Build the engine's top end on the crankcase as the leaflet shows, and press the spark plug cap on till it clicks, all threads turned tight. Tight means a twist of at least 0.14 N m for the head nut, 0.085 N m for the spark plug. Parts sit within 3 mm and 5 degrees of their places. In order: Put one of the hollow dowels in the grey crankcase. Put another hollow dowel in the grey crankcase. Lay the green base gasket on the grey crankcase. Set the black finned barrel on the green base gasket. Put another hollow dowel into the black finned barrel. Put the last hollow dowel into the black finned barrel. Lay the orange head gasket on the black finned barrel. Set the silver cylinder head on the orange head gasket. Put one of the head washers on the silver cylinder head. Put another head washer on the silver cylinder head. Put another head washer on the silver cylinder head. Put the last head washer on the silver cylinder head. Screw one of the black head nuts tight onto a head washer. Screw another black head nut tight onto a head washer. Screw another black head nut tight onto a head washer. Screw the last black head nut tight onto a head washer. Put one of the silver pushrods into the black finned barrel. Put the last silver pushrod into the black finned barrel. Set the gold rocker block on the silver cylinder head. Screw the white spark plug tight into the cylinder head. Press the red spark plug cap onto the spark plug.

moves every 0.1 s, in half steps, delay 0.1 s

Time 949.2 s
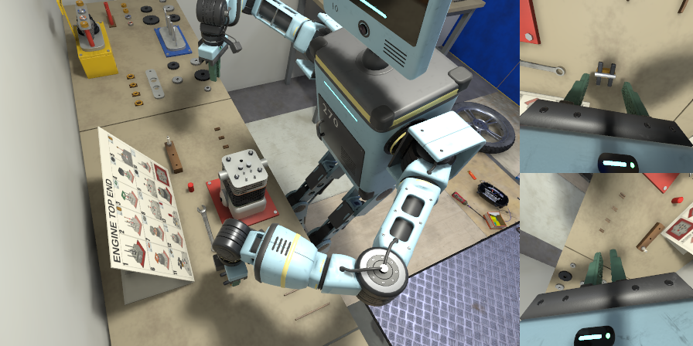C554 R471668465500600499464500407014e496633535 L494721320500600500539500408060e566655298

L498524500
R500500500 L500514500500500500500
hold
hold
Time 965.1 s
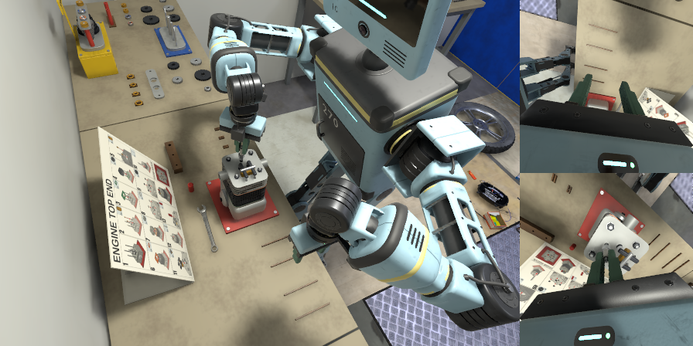C554 R496676392500600500595500468009e480630467 L537668314500600500409500460050e603638285

R500510500
R500512500
R500512500
R500512500
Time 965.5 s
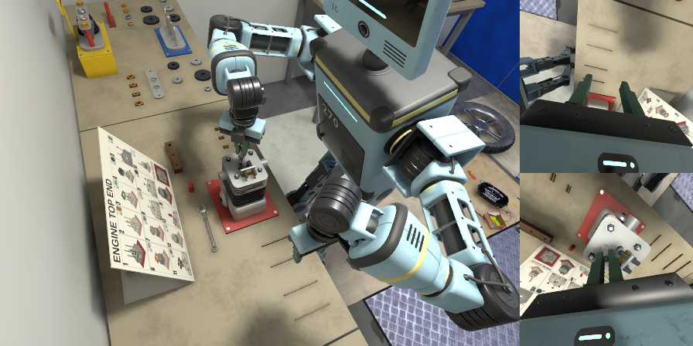C554 R496678392500600501595500468009e480632467 L537668314500600500409500460050e603638285

R500512500
R500512500
R500500500
hold
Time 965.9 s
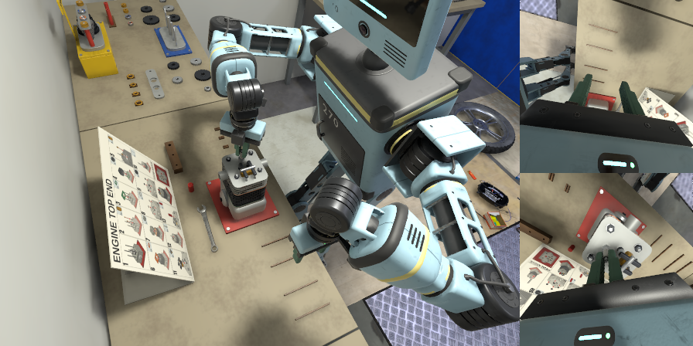C554 R496679392500600500595500468009e480633467 L537668315500600500409500460050e603638285

hold
hold
hold
hold
R500500500500538500500
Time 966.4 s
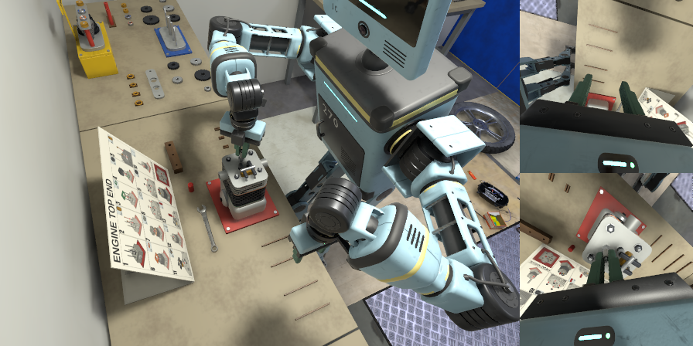C554 R496679392500600500595500468009e480633467 L537668314500600500409500460050e603638285

R500500500500580500500
R500500500500604500500
R500500500500614500500
R500500500500618500500
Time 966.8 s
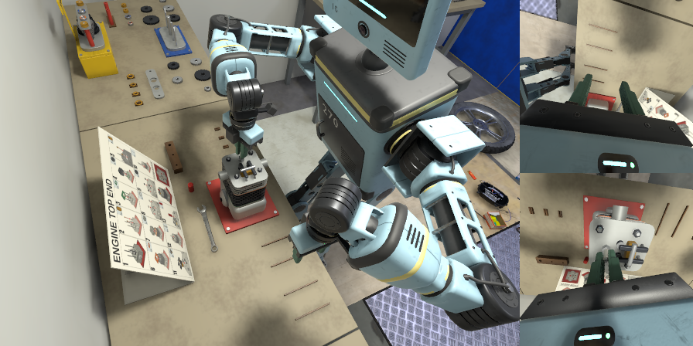C554 R496679392500600500551500414009e480631467 L537668315500600500409500460050e603638285

R500500500502620500500e503480503
R500500500502620500500
R500500500502620500500
R500500498502620500500
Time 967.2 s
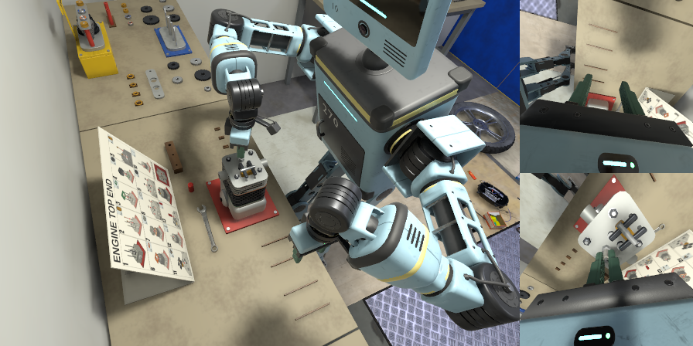C554 R496679393500600500476500403009e480628467 L537668315500600500409500460050e603638285

R500500498502620500500
R500500498501618502500e506476501
R500500498501620502500
R499500498500620502500
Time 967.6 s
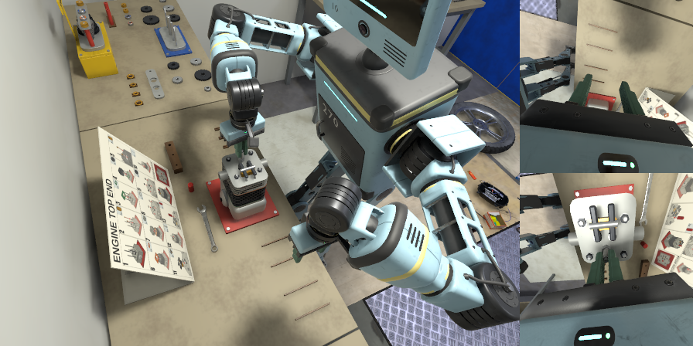C554 R496679393500600501405500467009e481623468 L537668315500600500409500460050e603638285

R499500498500620500500
R499500498500620500500
R499500498501620502500e507478498
R499500498501620502500
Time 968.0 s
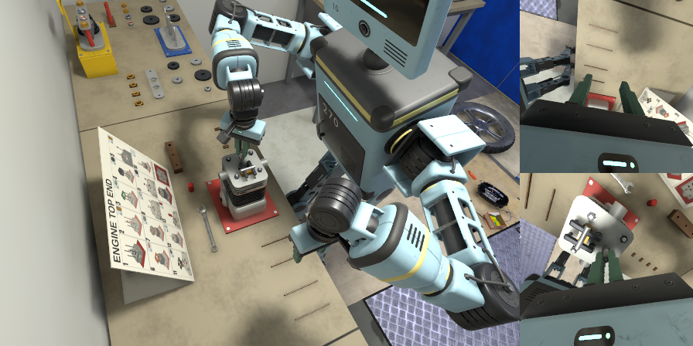C554 R496679393500600500415500553009e482620468 L537668315500600500409500460050e603638285

R499500498502620500500e511470498
R497500497500620500500
R497500497501620502500
R497500497501620502500
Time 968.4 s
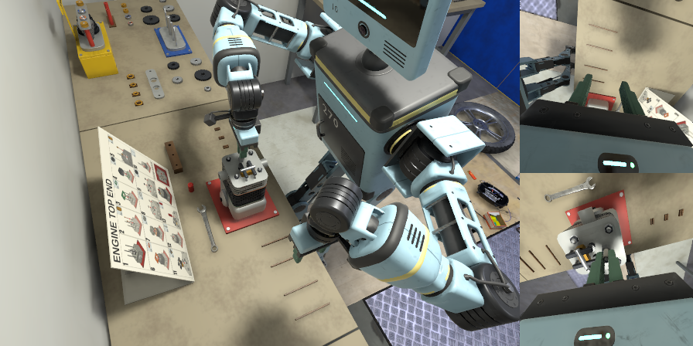C554 R497679393501600501488500599009e484614468 L537668315500600500409500460050e603638285

R497500497501620502500
R496500499501618502500
R496500499501610502500
R496500499501570502500
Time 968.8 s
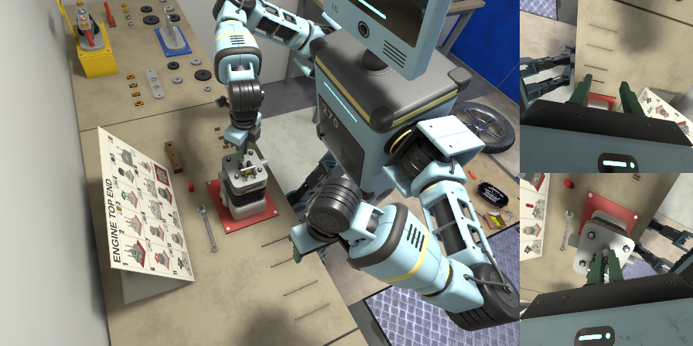C554 R497679392501600500567499574009e487609467 L537668314500600500409500460050e603638285

hold
R498500500500504500500
hold
R498500500500500500510
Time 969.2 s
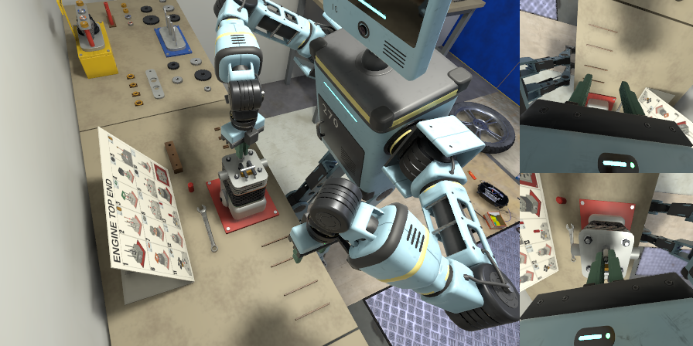C554 R496679392501600500575499566009e487608467 L537668315500600500409500460050e603638285

R498500500500500500507
hold
hold
R500500500500492500500
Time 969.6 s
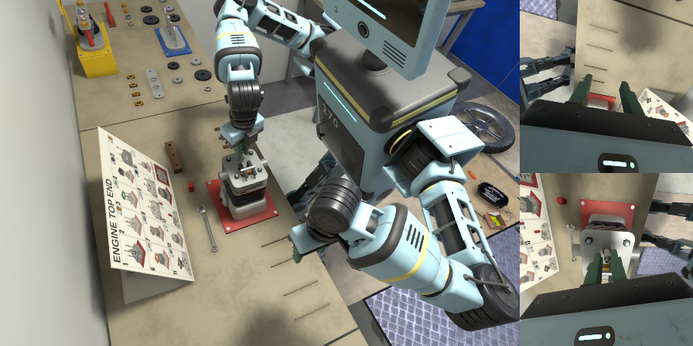C554 R496679392501600500576499566016e487608467 L537668314500600500409500460050e603638285

R500500500500458500500
R500500500500422500500
R500500502500398500500e491518502
R500502502500386500500
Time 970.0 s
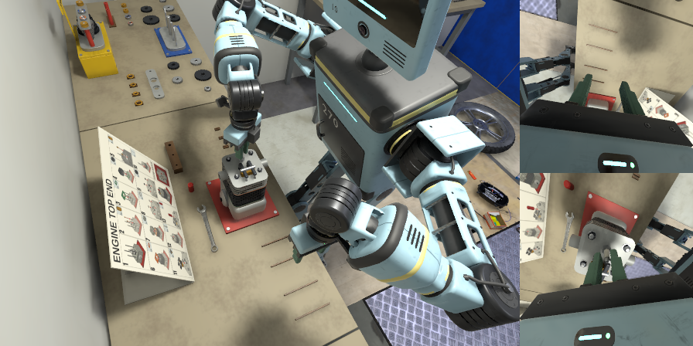C554 R496679392500600500535499594016e486611467 L537668314500600500409500460050e603638285

R500500500500380500500
R500500500498380500500
R500500500498380500500
R500502500500382500500e494518499
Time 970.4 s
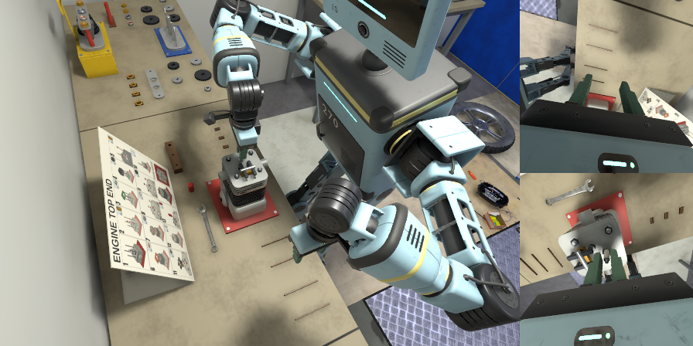C554 R496679393500600500450500586016e483618468 L537668314500600500409500460050e603638285

R500502500500380500500
R500498500500380500500
R500502500500380498500
R500500500498380500500
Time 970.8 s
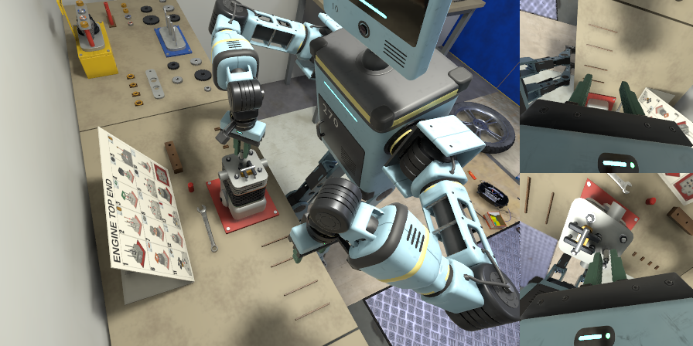C554 R496679392500600501401500515016e482622468 L537668314500600500409500460050e603638285

R500500500498382500500e496514501
R500500500500380500500
R500500500500380500500
R500500500500380498500
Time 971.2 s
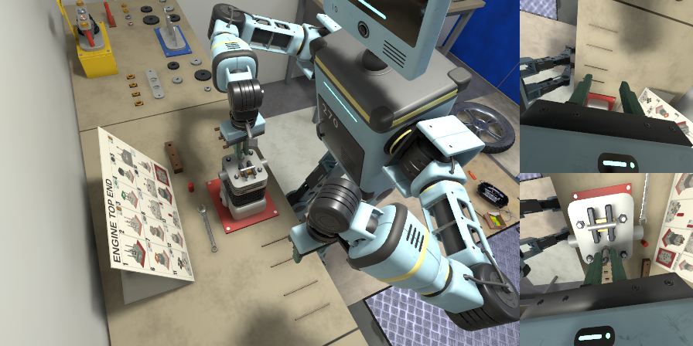C554 R496679392500600500426500433016e481626468 L537668314500600500409500460050e603638285

R500500500500380498500e498512500
R500500500500380500500
R500500500498380500500
R500502500499380498500
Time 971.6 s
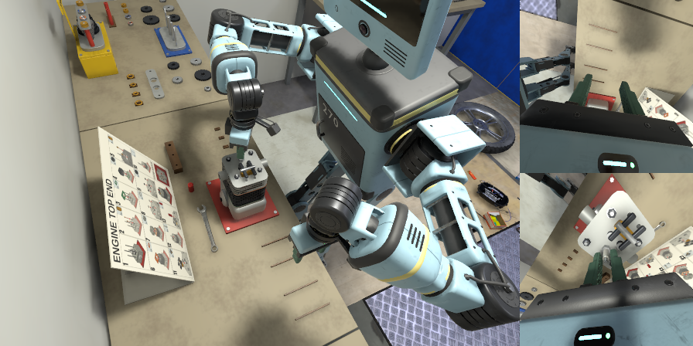C554 R496679392500600500506500400016e480629467 L537668314500600500409500460050e603638285

R498500500500382500500
R500500500500380500500e499508498
R500500500500380500500
R500500500500392500484
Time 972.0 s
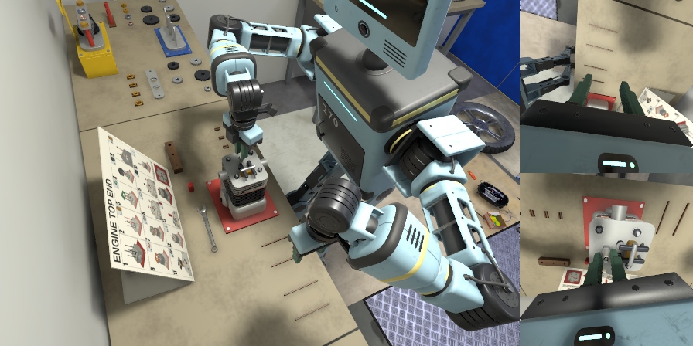C554 R496679393500600500581500441016e480632467 L537668314500600500409500460050e603638285

R500500500500432500500
R500500502500474500500
hold
R498500501500508500500
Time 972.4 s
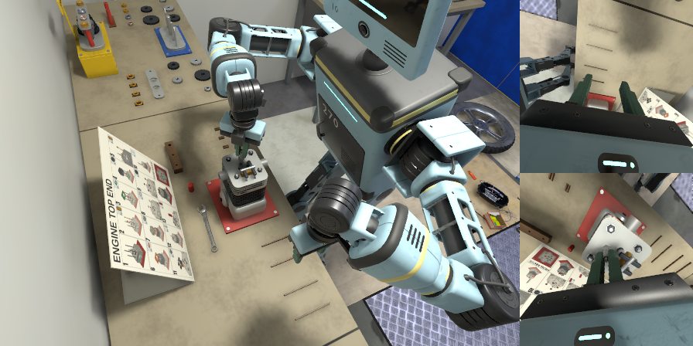C554 R496679392500600500595500469009e479633467 L537668314500600500409500460050e603638285

R498502501500540500500
R498502501500578500500
R500502502502604500500e501484502
R500502500502616500500
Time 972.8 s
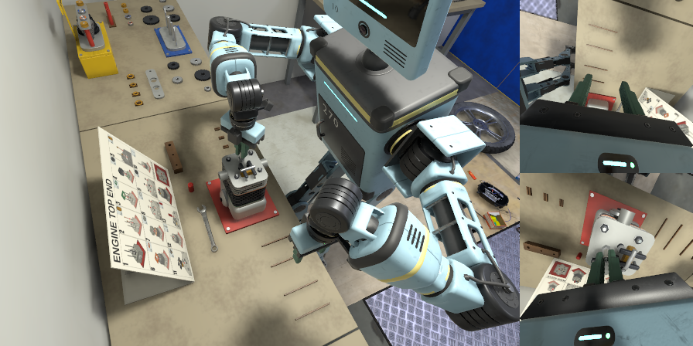C554 R496679392500600500576500436009e479633467 L537668314500600500409500460050e603638285

R500502500502620500500
R500502500500620500500
R500502500500620500500
R500502500502620500500e504480501
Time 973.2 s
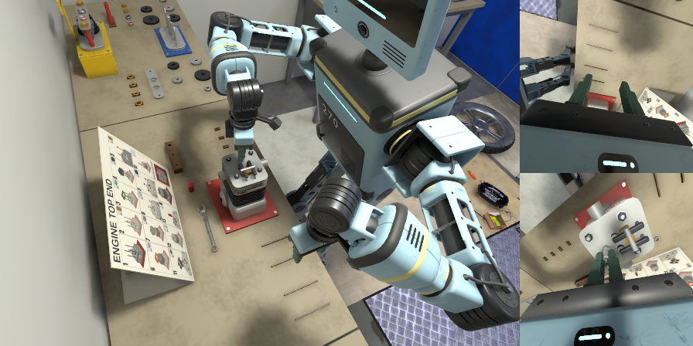C554 R496679393500600500499500400009e480630467 L537668315500600500409500460050e603638285

R500502500502620500500
R500502498502620500500
R500502498501620502500
R500502498501620502500
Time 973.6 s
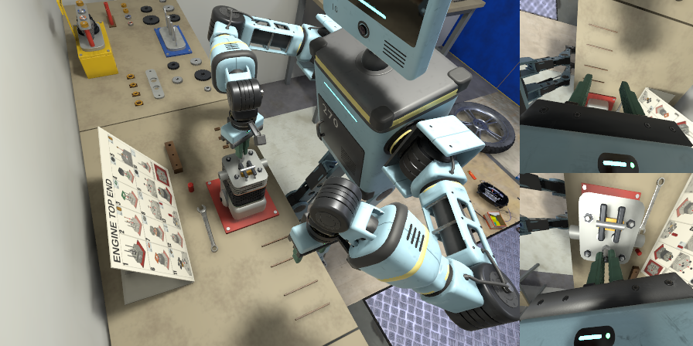C554 R496679393500600501415500447009e481625468 L537668315500600500409500460050e603638285

R500502498500620500500e506478501
R500502498500620500500
R499502498500620500500
R499502498502620500500
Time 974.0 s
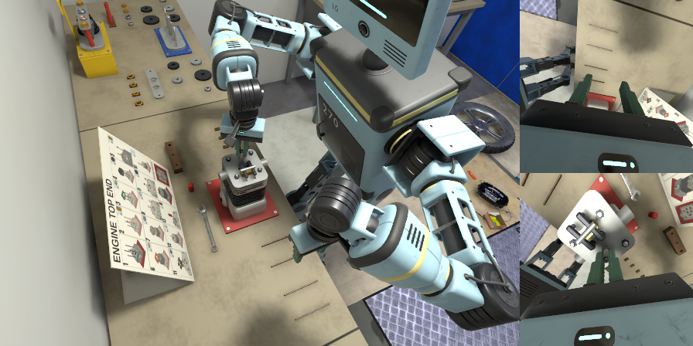C554 R496680393501600500406500533009e482621468 L537668315500600500409500460050e603638285

R499502498502620500500
R499502498501620502500
R499502498501620502500e510472500
R499502498500620502500
